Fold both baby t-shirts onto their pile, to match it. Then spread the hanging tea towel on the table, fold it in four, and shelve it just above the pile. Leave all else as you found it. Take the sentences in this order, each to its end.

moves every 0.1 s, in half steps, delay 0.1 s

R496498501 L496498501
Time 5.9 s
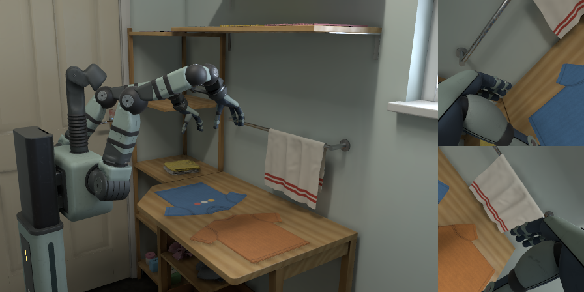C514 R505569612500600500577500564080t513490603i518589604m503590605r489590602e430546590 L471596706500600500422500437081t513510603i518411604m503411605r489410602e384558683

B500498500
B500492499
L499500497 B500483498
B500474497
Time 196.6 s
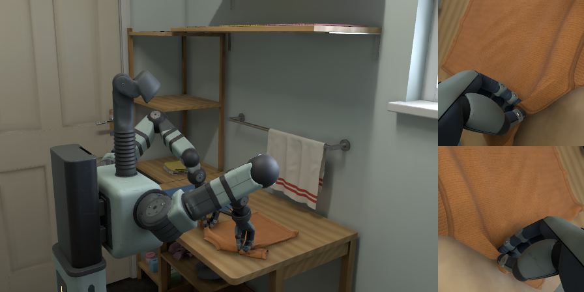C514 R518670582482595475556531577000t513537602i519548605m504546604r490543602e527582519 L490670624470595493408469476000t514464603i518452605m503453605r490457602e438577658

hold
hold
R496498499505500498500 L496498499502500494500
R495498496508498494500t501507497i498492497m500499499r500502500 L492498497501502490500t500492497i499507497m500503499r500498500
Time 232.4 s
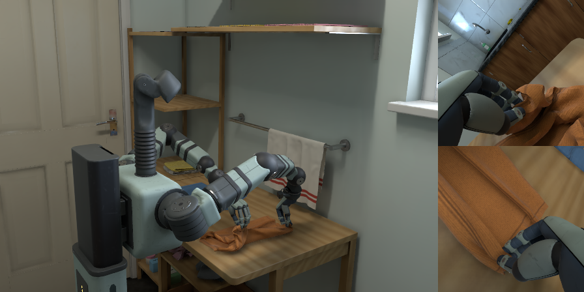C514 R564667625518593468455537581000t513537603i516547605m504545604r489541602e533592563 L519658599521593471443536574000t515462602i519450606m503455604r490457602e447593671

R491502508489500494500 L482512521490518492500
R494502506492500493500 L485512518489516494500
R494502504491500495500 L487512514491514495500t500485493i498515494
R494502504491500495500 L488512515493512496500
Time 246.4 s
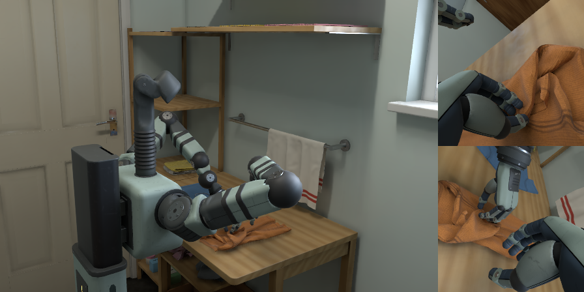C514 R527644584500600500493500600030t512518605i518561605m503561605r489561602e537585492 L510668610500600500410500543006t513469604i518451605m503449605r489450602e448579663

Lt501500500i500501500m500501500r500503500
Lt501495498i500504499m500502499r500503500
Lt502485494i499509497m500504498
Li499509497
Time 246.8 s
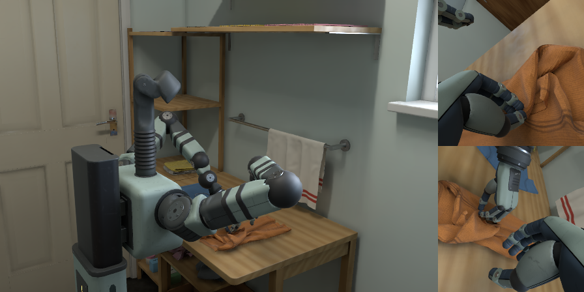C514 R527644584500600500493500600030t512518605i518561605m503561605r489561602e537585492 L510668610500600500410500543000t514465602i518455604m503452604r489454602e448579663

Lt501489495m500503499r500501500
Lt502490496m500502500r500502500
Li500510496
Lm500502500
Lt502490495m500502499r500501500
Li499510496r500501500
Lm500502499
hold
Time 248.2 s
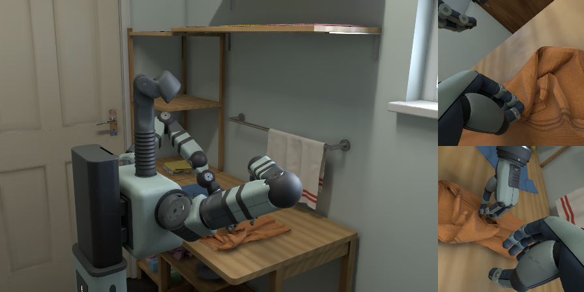C514 R527644584500600500493500600030t512518605i518561605m503561605r489561602e537585492 L510667610502600499410503544000t512460601i517455605m503455603r489458602e445580665

L485494507495506490500
L485496506495504490500t501506504i500502501m500500502r500503500
L490498503498502495500t501504504i500503501m500502502r500499500
Lr500499500
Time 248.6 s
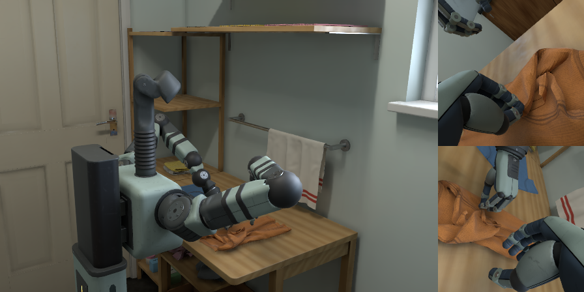C514 R527644584500600500493500600030t512518605i518561605m503561605r489561602e537585492 L507665612510599494413512548000t512461602i517455605m503455604r489459602e439583670

Lt501497499i500506498m500501500
L501496498t501493497i500507498m501501499
L501490496501500503500t501497498i500503499m500499499r500498500
L504486493502498505500t501500500i500500499m500499500
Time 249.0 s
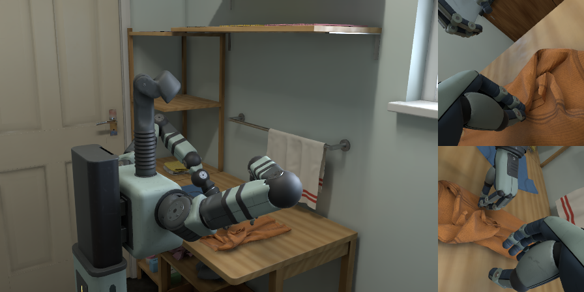C514 R527644584500600500493500600030t512518605i518561605m503561605r489561602e537585492 L507665612510599494413512548000t512464604i518457606m503457605r489458602e438583670

L507486492504498506500t501506501i500495500m500495501r500494500
L507488492504498506500t501504501i500497500m500498501r500497500
L506492494502500505500t500506500i500495500m500495500r500494500
L506492496502500505500t500502500i500499500m500499500r500499500
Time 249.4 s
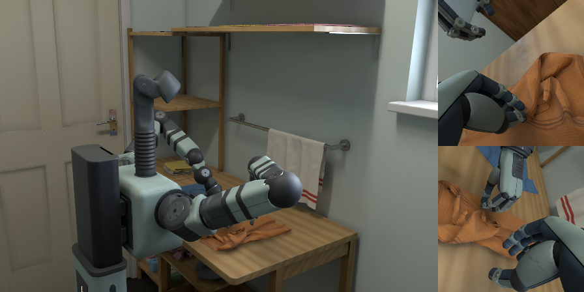C514 R527644584500600500493500600030t512518605i518561605m503561605r489561602e537585493 L508663611506600497412507547001t513467605i518454606m503453606r489453602e441579666

L503494497504500506500t500504500i500496500m500496500r500496500
L504496495504498506500t500501500i500499500m500499500r500499500
L502498494502498505500t500504500i500495500m500496500r500496500
L501498496502498505500t500507500i500493500m500493500r500493500
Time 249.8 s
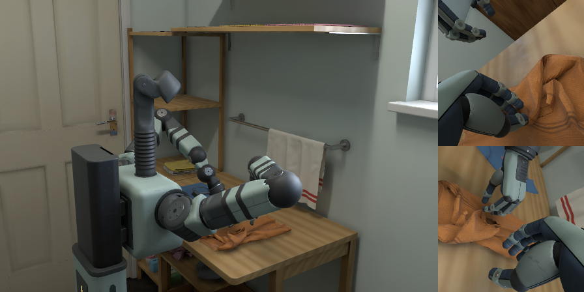C514 R527644584500600500493500600030t512518605i518561605m503561605r489561602e537585493 L510662610502600499412502547008t513471605i518451606m503450605r489450602e444576663

L501500498t500510500i500490500m500490500r500491500
L501504498t500510500i500490500m500490500r500490500
L499508497m500494500
L499510497
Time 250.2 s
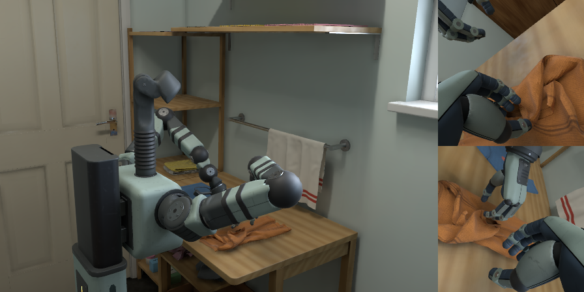C514 R527644584500600500493500600030t512518605i518561605m503561605r489561602e537585493 L510662609500600500411500546025t512479605i518442606m503441605r489441602e446575661

L499514497
L499518497
L499520497
L498522499
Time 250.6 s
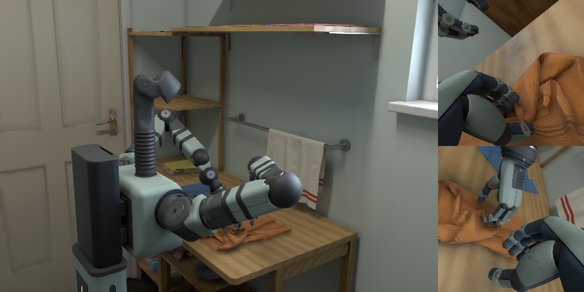C514 R527644584500600500493500600030t512518605i518561605m503561605r489561602e537585493 L510664609500600500411500546032t512483605i518438606m503439605r489438602e448577662

L498524499
L498522499
L498512499
hold
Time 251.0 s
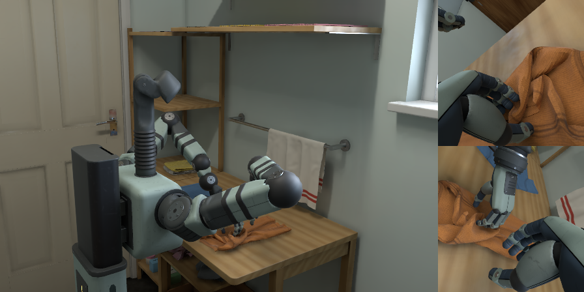C514 R527644584500600500493500600030t512518605i518561605m503561605r489561602e537585492 L511670608500600500411500546032t512483605i518438606m503439605r489438602e450580662

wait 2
Lt500498500i499502500m500501500r500501500
Lm500502500r500502500
Lm500501500r500501500
Li500501500r500504500
Lt501493498i500504499m500502499r500507500
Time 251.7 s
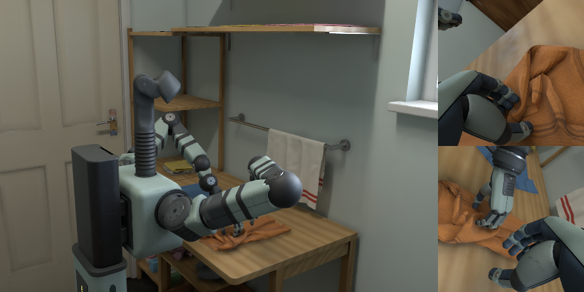C514 R527644584500600500493500600030t512518605i518561605m503561605r489561602e537585492 L511670608500600500411500546029t513481605i517440606m503440605r489439602e451580662

Lt500498500i500503500m500502500r500502500
Li500502500m500501500r500503500
Lt500493499i500504499m500502500r500503500
Lt499500500i500502500r500501500
Lt500497500i500502500m500501500r500501500
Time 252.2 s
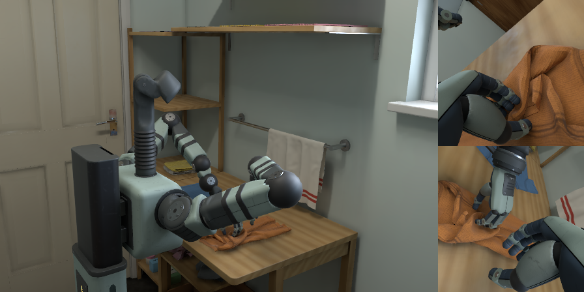C514 R527644584500600500493500600030t512518605i518561605m503561605r489561602e537585492 L511670608500600500411500546023t513478604i517443605m503441605r489444602e451580662

Lt501492498i500505499m500503499r500503500
Lt500500501i500501500m500501500r500501500
Lt500501500m500500501r500501500
Lt500495499i500503500m500502500r500503500
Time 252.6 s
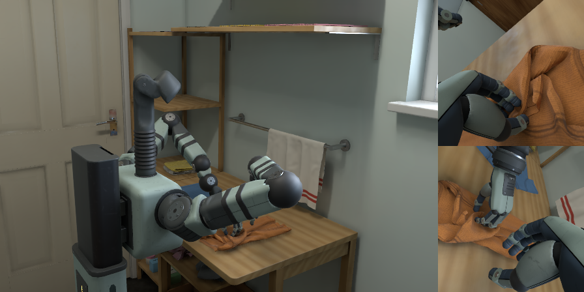C514 R527644584500600500493500600030t512518605i518561605m503561605r489561602e537585492 L511670608500600500411500546013t513471603i517447604m503444604r489447602e451580662

Lt501486496i500508498m500505499
Lt500502501i500499501m500501500r500501500
L499498502t499505502i500499501m500502501
Lt500502501i500499500m500501500r500501500
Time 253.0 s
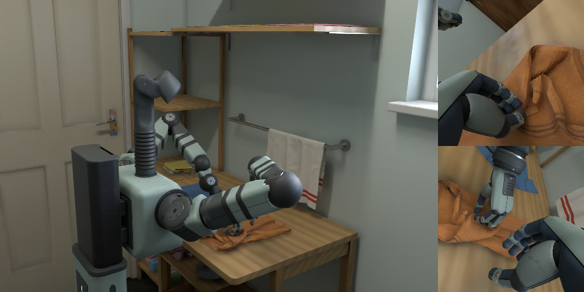C514 R527644584500600500493500600030t512518605i518561605m503561605r489561602e537585492 L510670608500600500411500546004t513465602i517451604m503446605r489449602e451580662

Lt500503501i501500500m500502500
L498500499t500500501
Lt500501500m500501500
Lt501491497i499504499m500502499r500503500
Lt502482493i499509497m500505498r500504500
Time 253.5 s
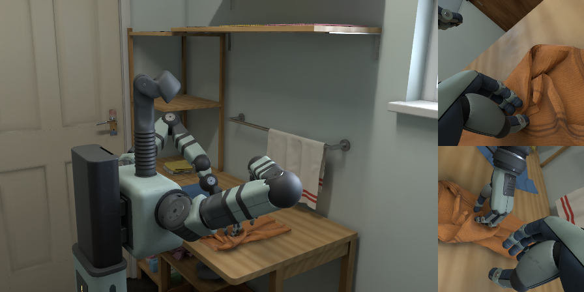C514 R527644584500600500493500600030t512518605i518561605m503561605r489561602e537585492 L511670608500600500411500546011t513471605i518449605m503448605r489450602e451580662

Lt502481493i499510497m500505498
Lt501485493i500509496m500505498
Lt502486494
L497498501501502498500i499511496
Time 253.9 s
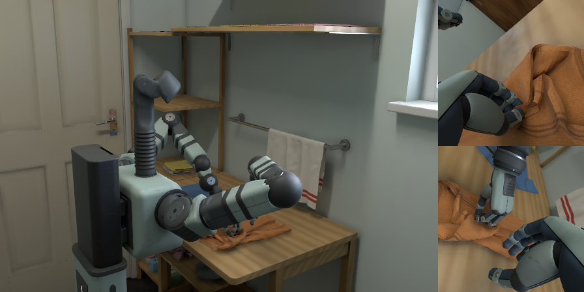C514 R527644584500600500493500600030t512518605i518561605m503561605r489561602e537585492 L511670608500600500411500546000t513462602i518451605m503452603r489454602e451580662

hold
L498500499500500500500t502487494m501503499r500501500
L498500499
hold
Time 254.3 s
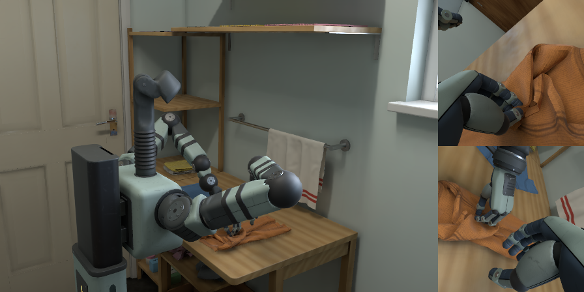C514 R527644584500600500493500600030t512518605i518561605m503561605r489561602e537585492 L511671608500600500412500547000t512461602i517451605m503452603r489454602e450580662

Lm500504499
Li500512496
hold
Lt503486493r500501500
hold
Li498511495m500504498
L497496501499500497500
L495492502498502495500
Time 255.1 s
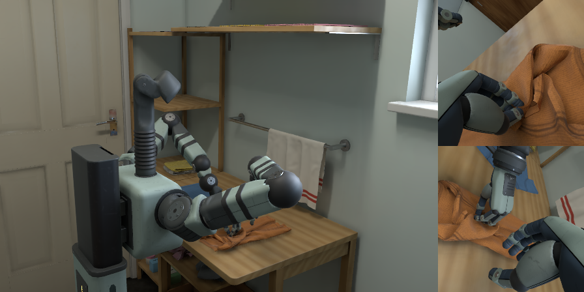C514 R527644584500600500493500600030t512518605i518561605m503561605r489561602e537585492 L511670609500600500412500547000t512461602i518452605m503452604r489456602e450580662

L490490505496502492500
L490488505494502492500
L489488507494502492500
L487490508495502490500
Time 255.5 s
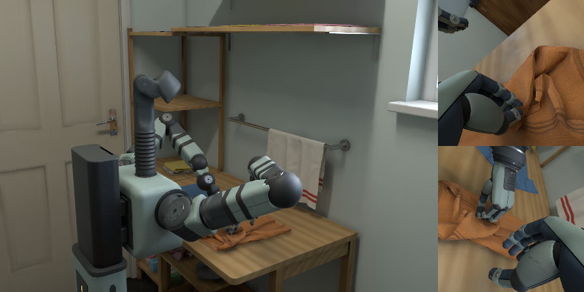C514 R527644584500600500493500600030t512518605i518561605m503561605r489561602e537585492 L510669609505600497412505548000t512461602i517452605m503453604r489456602e446581665

L485492507493504489500
L484496509493504489500
L482498509493504489500
L482500511493504489500
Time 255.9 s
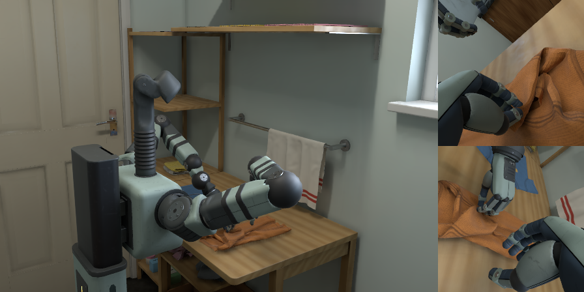C514 R527644584500600500493500600030t512518605i518561605m503561605r489561602e537585492 L507667611512599493414514550000t512461602i517452605m503453604r489456602e439585670

L482502511493506489500
L482502511493506489500
L482502509493504489500
L482502509495504490500
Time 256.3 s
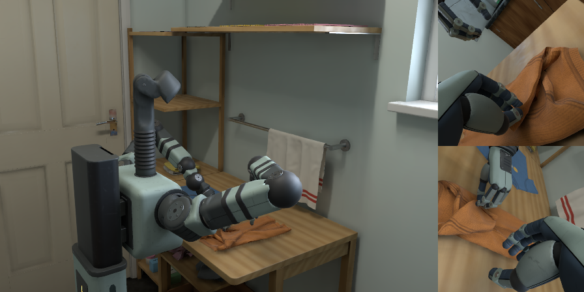C514 R527644584500600500493500600030t512518605i518561605m503561605r489561602e537585492 L504667613519597488418523552000t512461602i517452605m503453604r489456602e431591676

L485502507494504492500
L485504507496504494500
L490504505498502495500
hold
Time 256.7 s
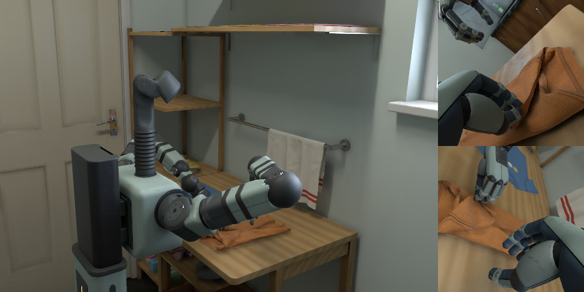C514 R527644584500600500493500600030t512518605i518561605m503561605r489561602e537585492 L501668615525595483421530553000t512461602i517452605m503453604r489456602e424596679

hold
L501496496
L504492493499500502500
L508492490
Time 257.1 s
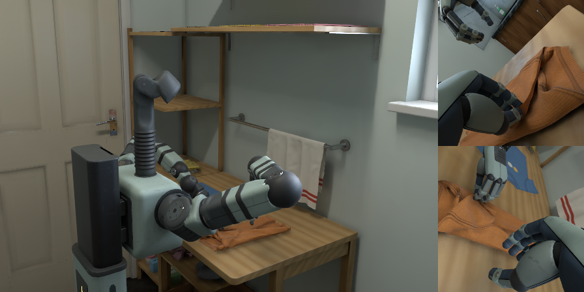C514 R527644584500600500493500600030t512518605i518561605m503561605r489561602e537585493 L501668615526595483421531553000t512461602i517452605m503453604r489456602e423597679

L510494489
L510496489
L508500490
L507504492
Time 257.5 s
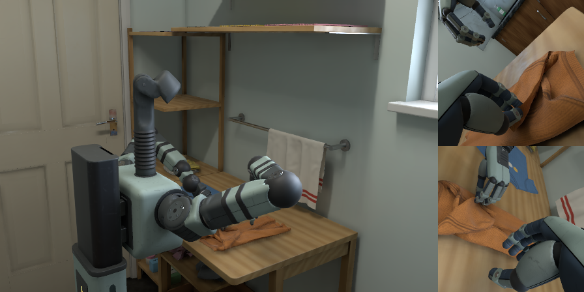C514 R527644584500600500493500600030t512518605i518561605m503561605r489561602e537585493 L503667613525595483421531553000t512461602i517452605m503453604r489456602e426595678

L507504492
hold
Lm501504499
hold
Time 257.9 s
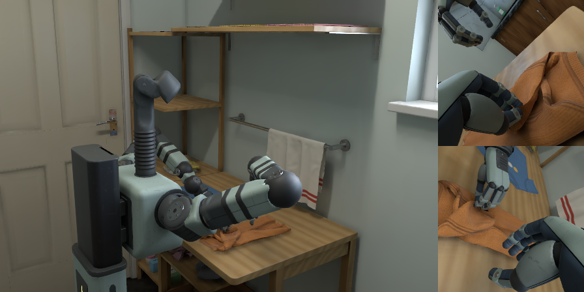C514 R527644584500600500493500600030t512518605i518561605m503561605r489561602e537585493 L505668612525595483421531553000t512461602i517452605m503453604r489456602e429595678

hold
L498500499t503488495i500511496
Lt502496499i500506498m500501500r500497500
Lt501510502i500497500m500495501r500492500
Lt501510503i500499501m500498501r500494500
L496498501503500503500t501514502i500495500m500494500r500493500
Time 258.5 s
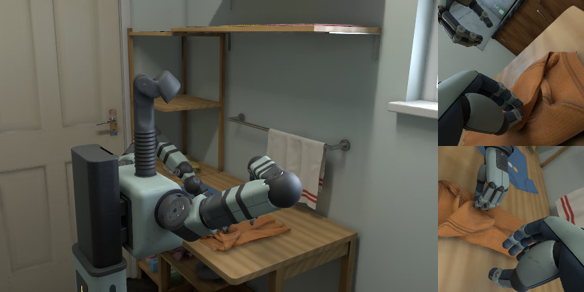C514 R527644584500600500493500600030t512518605i518561605m503561605r489561602e537585493 L505668612525595483421531553001t512465603i517451605m504451605r489451602e429595678

L494498504504500506500t500507501i500498500m500499500r500498500
L492498504506500506500t500506500i500495500m500496500r500496500e498490499
L489496507506500506500t500501500i500499500m500499500r500499500
L489496509506500508500t500504500i500496500m500496500r500496500
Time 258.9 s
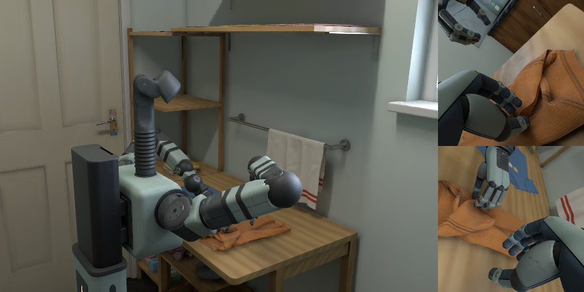C514 R527644584500600500493500600030t512518605i518561605m503561605r489561602e537585492 L504668612522596485420527554014t513474604i517448605m504448605r489447602e429594677

L489494509506500508500t500506500i500494500m500493500r500493500
L488488511505496510500t500506500i500493500
L487482513507492511500
L489476513509490511500t500502500i500498500
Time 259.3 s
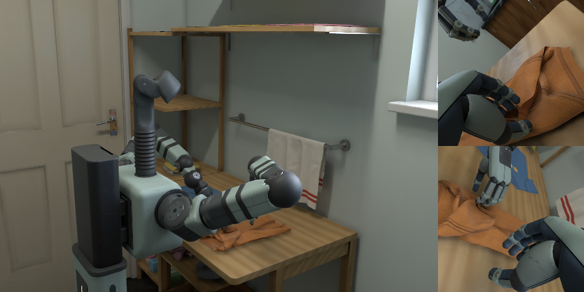C514 R527644584500600500493500600030t512518605i518561605m503561605r489561602e537585492 L501666615515598490417518553027t513480604i517441605m504441605r489440602e428590676

L490472511509490511500
L494468511505486510500
L499468508502484507500
L504468508502482505500
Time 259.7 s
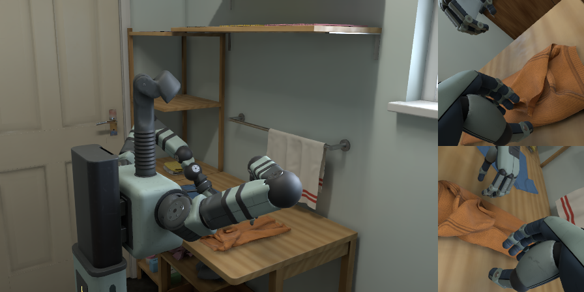C514 R527644584500600500493500600030t512518605i518561605m503561605r489561602e537585493 L499660618508600495412510546029t513481604i517440605m504440605r489439602e427581672

L507468511503482503500
L511464512503480503500
L513464511501482503500
L509478505501488503500
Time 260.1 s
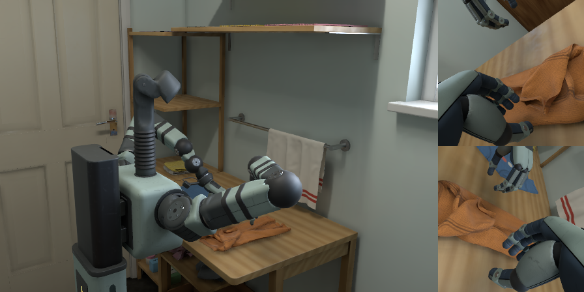C514 R527644584500600500493500600030t512518605i518561605m503561605r489561602e537585493 L501653620506600498406506533029t513481604i517440605m504440605r489439602e426574668

L501492503
hold
hold
B499500500
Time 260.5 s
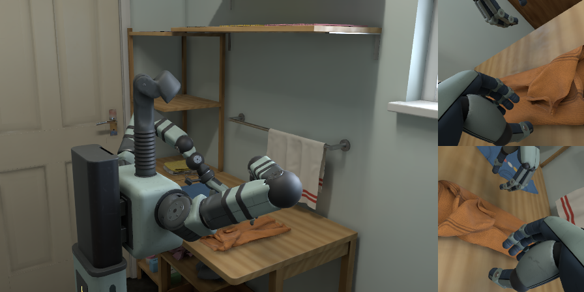C514 R527644584500600500493500600030t512518605i518561605m503561605r489561602e537585493 L502651621505600498405505530029t513481604i517440605m504440605r489439602e426572666

B490500500
B475500500
B461500500
B456500500
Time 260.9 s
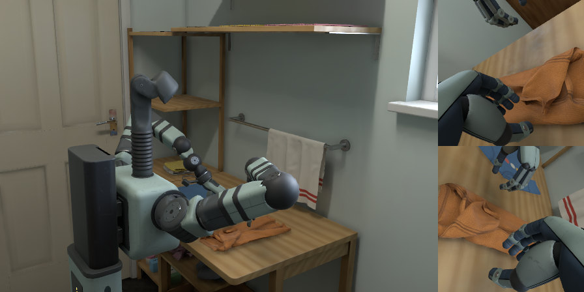C514 R522645581500600500493500600030t512518605i518561605m503561605r489561602e533585490 L498652618504600498405505530029t513481604i517440605m504440605r489439602e422572663

B461500500
B475500500
hold
hold
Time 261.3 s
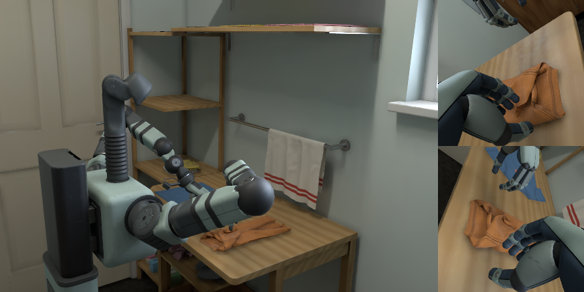C514 R509643572501600501493499600030t512518605i518561605m503561605r489561602e520585481 L484651608506600499405506530029t513481604i517440605m504440605r489439602e409572654

hold
hold
hold
hold
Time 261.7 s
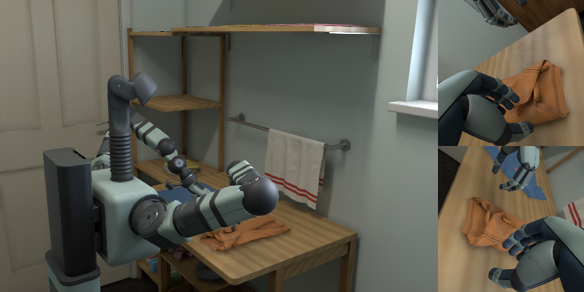C514 R511644573500600500493500600030t512518605i518561605m503561605r489561602e521585481 L486652610505600498405505530029t513481604i517440605m504440605r489439602e409572654

hold
hold
R496502505500504500500 L500504500500498500500
R492504510503508499500 L499508497
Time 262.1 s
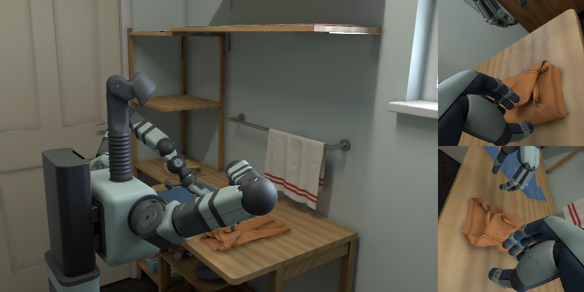C514 R510644573500600500493500600030t512518605i518561605m503561605r489561602e520585481 L486652609505600498405505530029t513481604i517440605m504440605r489439602e409572654

R490506516503510499500 L499510497501496498500
R490510518504512499500 L499512497499494497500
R489514520504514499500 L501516498499494497500
R489518520503516499500 L501518496501494498500
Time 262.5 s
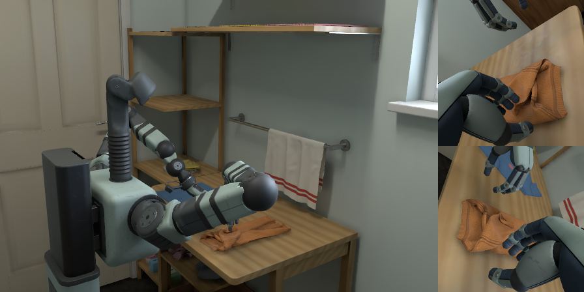C514 R508646577500600502501497600030t512518605i518561605m503561605r489561602e521583484 L486654609506600498404507527029t513481604i517440605m504440605r489439602e411572654

R488522521503518499500 L501518496501494498500
R488526521504518499500 L501516496499492497500
R489528520504516499500 L501518496499492497500
R489530520504516499500 L503518497501494498500
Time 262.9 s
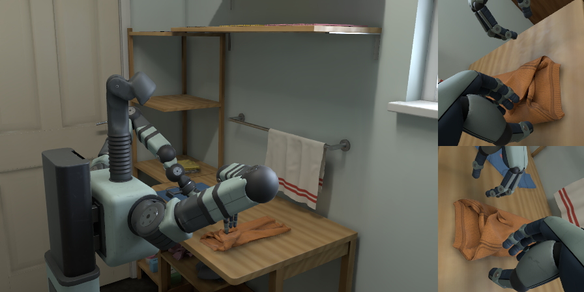C514 R506651581501600504514495599030t512518605i518561605m503561605r489561602e523581492 L487658608508600498403508522029t513481604i517440605m504440605r489439602e415573654

R490530518504516499500 L503516497501494498500
R490530516504516499500 L501516496499494497500t500501500
R489532513503516499500 L501516496499494497500
R490534511503514499500 L501514498501494498500
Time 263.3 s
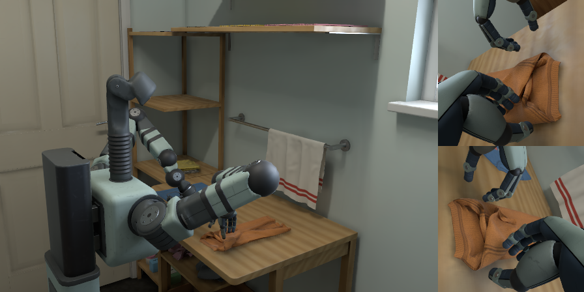C514 R505658585502600507526493596030t512518605i518561605m503561605r489561602e524581501 L488662608509600498402509517029t513482604i517440605m504440605r489439602e419574654

R492530510503512499500 L501512498501494498500
R495526509503510499500 L501510498
R496516505
hold
